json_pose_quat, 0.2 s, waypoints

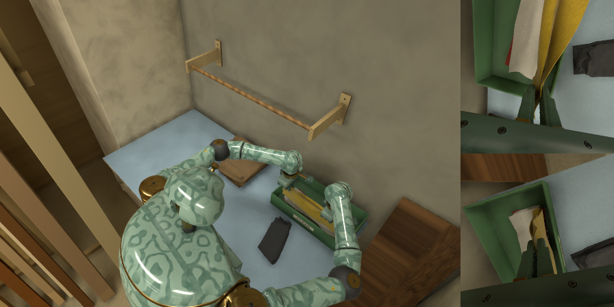R 606 -149 170, 21 1 -98, -98 -6 -21, 3. L 591 69 171, 21 3 -98, -98 -7 -21, 9. Base. Camera -81 -388 1158, 42 57 -70, 79 -62 -2
{"right": {"position": [0.606, -0.149, 0.170], "rotation": [0.077, -0.724, 0.682, -0.073], "gripper": 0.003}, "left": {"position": [0.591, 0.069, 0.171], "rotation": [0.083, -0.728, 0.678, -0.065], "gripper": 0.009}, "base": [0.000, 0.000, 0.000]}

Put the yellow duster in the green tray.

{"right": {"position": [0.617, -0.152, 0.151], "rotation": [0.076, -0.720, 0.685, -0.075], "gripper": 0.001}, "left": {"position": [0.604, 0.067, 0.151], "rotation": [0.083, -0.725, 0.680, -0.068], "gripper": 0.006}, "base": [0.000, -0.001, -0.001]}
